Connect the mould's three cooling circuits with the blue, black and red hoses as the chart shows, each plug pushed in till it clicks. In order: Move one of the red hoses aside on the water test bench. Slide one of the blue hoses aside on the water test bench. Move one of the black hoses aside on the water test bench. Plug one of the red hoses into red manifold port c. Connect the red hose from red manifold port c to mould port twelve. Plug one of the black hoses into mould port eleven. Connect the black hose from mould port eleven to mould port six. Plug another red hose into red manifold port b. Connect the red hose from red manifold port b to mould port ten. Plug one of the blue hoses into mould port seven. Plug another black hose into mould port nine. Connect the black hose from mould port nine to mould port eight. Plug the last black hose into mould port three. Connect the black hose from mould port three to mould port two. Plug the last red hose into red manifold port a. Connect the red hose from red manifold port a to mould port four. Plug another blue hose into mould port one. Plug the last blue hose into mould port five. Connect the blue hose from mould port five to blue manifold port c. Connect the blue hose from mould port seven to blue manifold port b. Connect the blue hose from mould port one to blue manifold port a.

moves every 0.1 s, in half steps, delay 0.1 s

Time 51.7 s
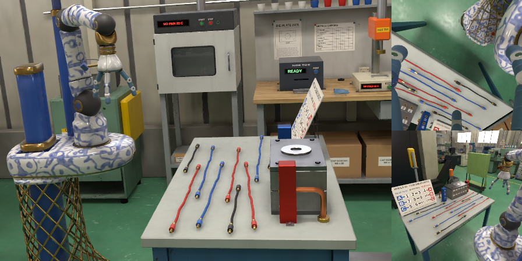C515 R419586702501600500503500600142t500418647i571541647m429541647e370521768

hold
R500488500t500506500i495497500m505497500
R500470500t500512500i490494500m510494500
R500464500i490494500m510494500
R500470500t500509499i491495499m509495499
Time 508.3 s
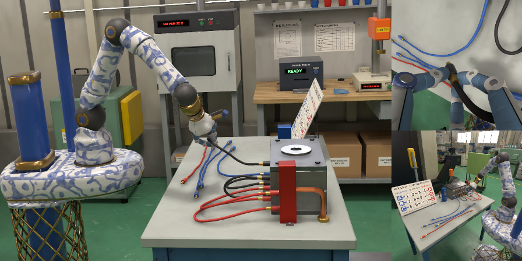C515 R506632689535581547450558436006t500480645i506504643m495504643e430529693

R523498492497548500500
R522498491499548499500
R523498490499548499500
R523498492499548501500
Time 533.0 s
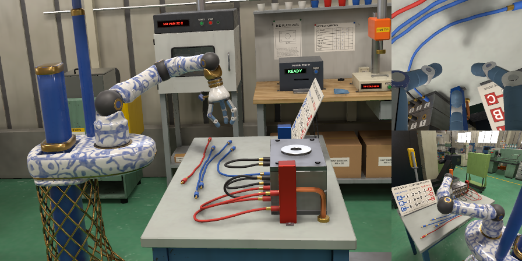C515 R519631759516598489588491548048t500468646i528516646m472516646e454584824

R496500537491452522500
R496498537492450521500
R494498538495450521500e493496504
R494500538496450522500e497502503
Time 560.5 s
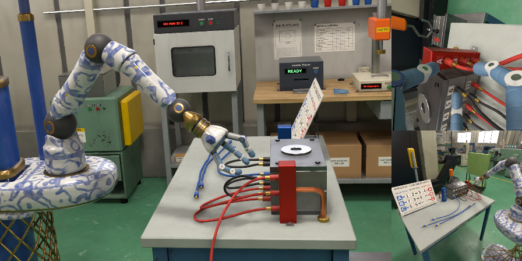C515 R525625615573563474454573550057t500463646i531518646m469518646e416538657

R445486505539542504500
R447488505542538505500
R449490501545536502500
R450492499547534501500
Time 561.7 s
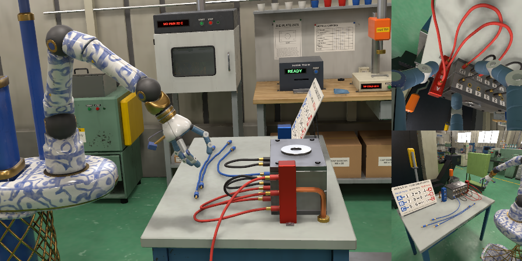C515 R491621616552585501521487597059t500463646i533518646m467519647e393532647

R452500498545536513500
R453500497543536515500
R453500497543534517500
R453500497540532517500
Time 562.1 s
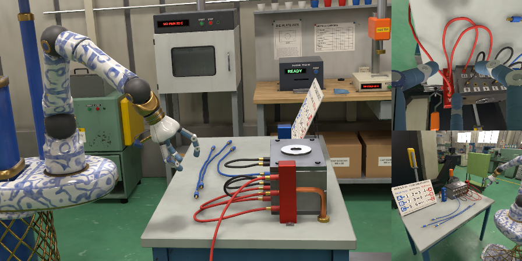C515 R481622616546588516548461579059t500463646i533519646m467519647e390532645

R456500497536530516500
R456500497529526514500
R456500500521518511500
R459500500511508506500
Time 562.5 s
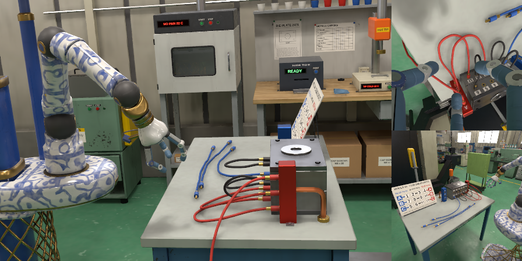C515 R471622615541587528567451555059t500463646i533518646m467519647e388532644

R467500500
R483500499501500501500
R494500500
hold
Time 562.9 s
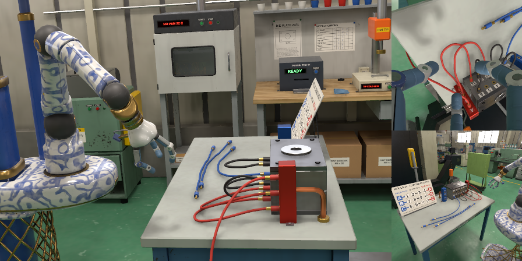C515 R465622615540587530569450552059t500463646i533518646m467519647e386531645

hold
B500499500
B501494500
B503484500
B506473500
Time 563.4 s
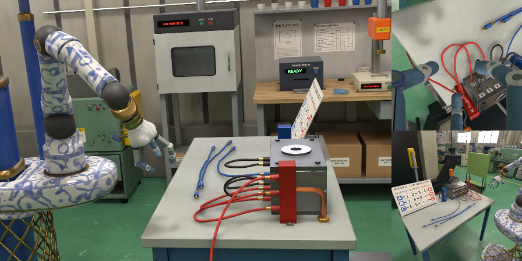C515 R465622614540587530569450552059t500463646i533518646m467519647e386531642

B508464500
B509457500
B510451500
B511447500
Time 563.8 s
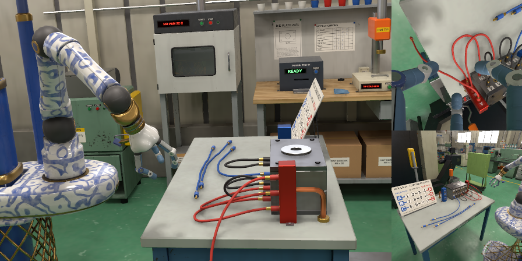C515 R469622597540587530569450552059t500463646i533518646m467519647e390531624

B511446500
B511448500
B510453500
B509459500
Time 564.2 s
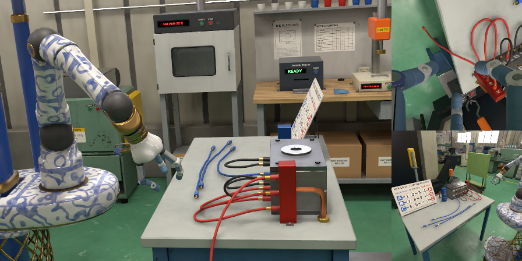C515 R473622574540587530569450552059t500463646i533518646m467519647e394531601

B507468500
B504479500
B502490500
hold
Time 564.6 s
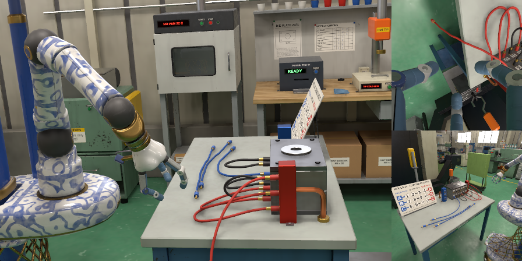C515 R475622561540587530569450552059t500463646i533518646m467519647e396531591

hold
hold
hold
R496512498
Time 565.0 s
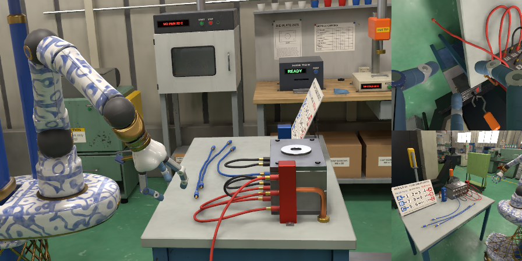C515 R475622561540587530569450552059t500463646i533518646m467519647e396531591

R492526497
R490536495
R490540495
R490532495
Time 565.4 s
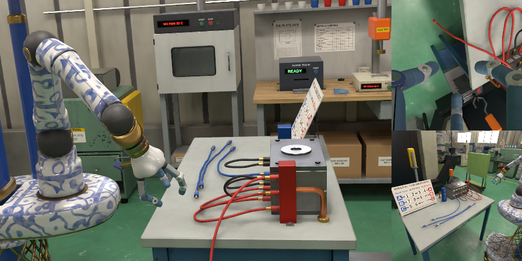C515 R474628561540587530569450552059t500463646i533518646m467519647e396533588

R493520495
R496510498
R500504500500500500500
hold
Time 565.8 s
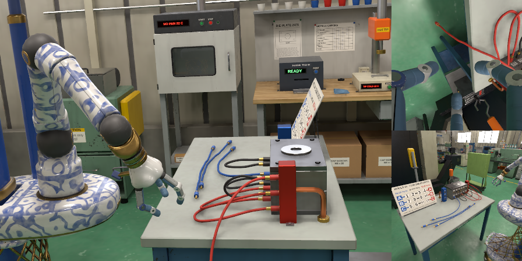C515 R473632560540587530569450552059t500463646i533518646m467519647e396534586

hold
R501520501
R503546503
R503570503
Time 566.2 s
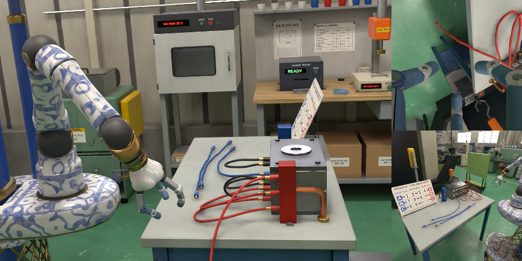C515 R473637560540587530569450552059t500463646i533518646m467519647e397535584

R503586503
R504598504
R505604506
R503606506
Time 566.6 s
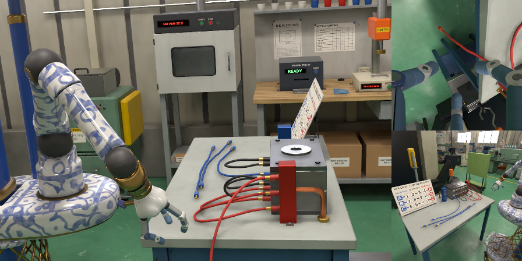C515 R474658561540586531569450552059t500463646i533519646m467519647e401545573

R503606506
R503606506
R505606506499500499500
R504606504
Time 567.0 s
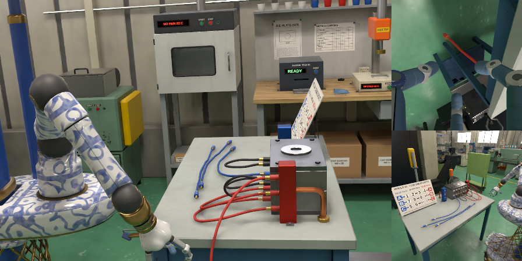C515 R475681562540586531569449552059t500463646i533519646m467519647e406562561

R504606504
R504604504
R504606504
R504606504
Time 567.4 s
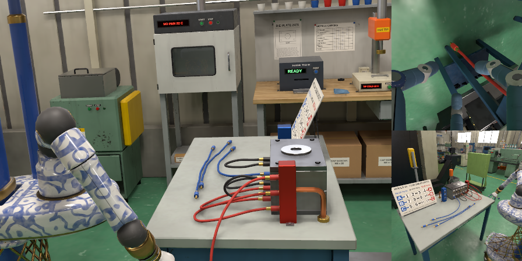C515 R476705563540586531569449552059t500463646i533519646m467519647e410582553

R504604504
R504590504
R503570503
R501548501
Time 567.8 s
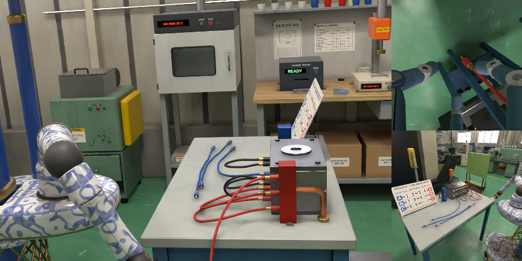C515 R477725564540586531569449552059t500463646i533519646m467519647e412600550

R501530501
R500516503
hold
hold
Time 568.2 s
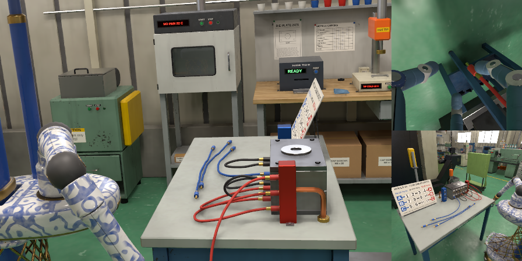C515 R477729564540586530569450552059t500463646i533519646m467519647e413604550

hold
R515508508497500500500t500504500i496498500m504498500
R532520517t500503499i496498499m505497499
R546528526494500500500t500501500i499500500m502499500
R554528532t500504500i496498500m504498500
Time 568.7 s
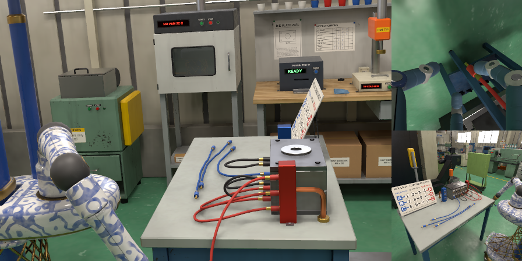C515 R482732567540587529569450553052t500465646i530517646m471517646e418608553

R551518535497500500500
R541508530497500500500m503498500
R529502520m503498500
R516500512t500505499i494497498m507496498
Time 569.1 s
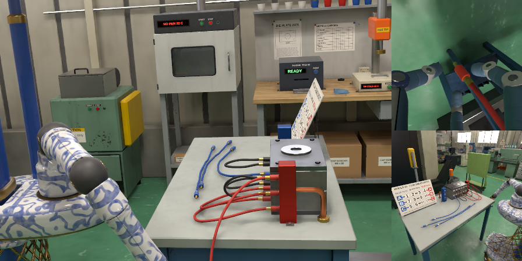C515 R492736574540588527569452554046t500469646i527516646m473515646e427610557

Rt500501500i499499500m501499500
Rt500504499i495497499m505497498
Rt500499501i502501501m497502501
Rt500499501
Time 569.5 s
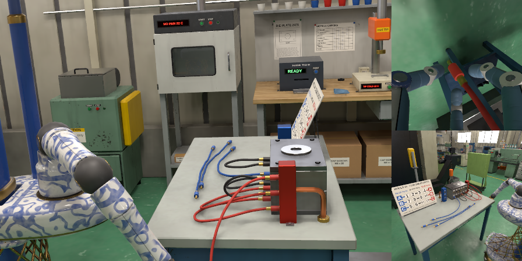C515 R493736575540588527569452554038t500472646i523513645m478513645e427611558

R501500501t500500501i501501501m498501501
R505502506499500499500t500503499i497498499m504498499
R509502510t500501500i499500500m501500500
R508502509
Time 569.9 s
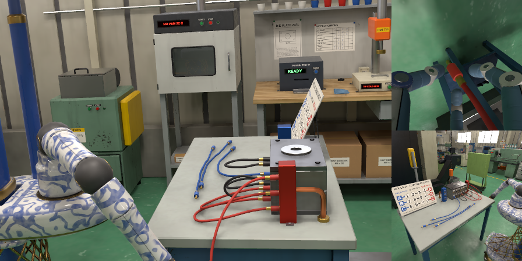C515 R494736576541587526568452554037t500473646i523513646m478513646e428611558

Rm498501501
hold
Rt500503500i499499500m501499500
Rt500508500i494496501m507496500
Rt500512500i491494501m510494500
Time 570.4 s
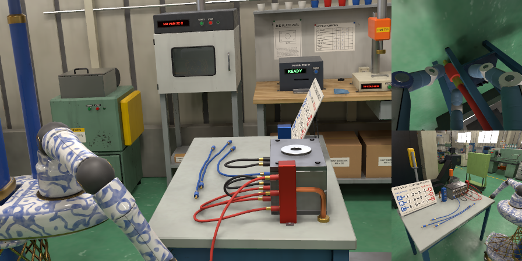C515 R495736576541587526569452554036t500475647i523513646m477513647e429611558

Rt500512500i490494500m510494500
Rt500511500i489494500m510494500
Rt500504499i495497498m505497498
Rt500502500i498499500m502499500
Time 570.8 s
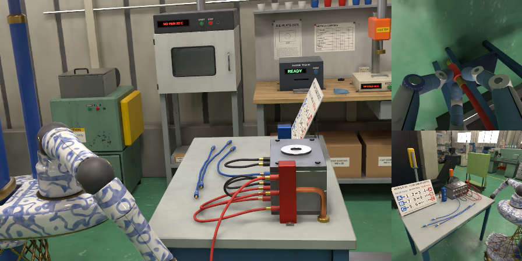C515 R495736576541587526569452554012t500487647i513507647m487507647e429611558

Rt500502499i497498498m503498498
Rt500506498i492496497m507496497
Rt500509496i488494494m511494494
Rt500509496i488494494m511494494
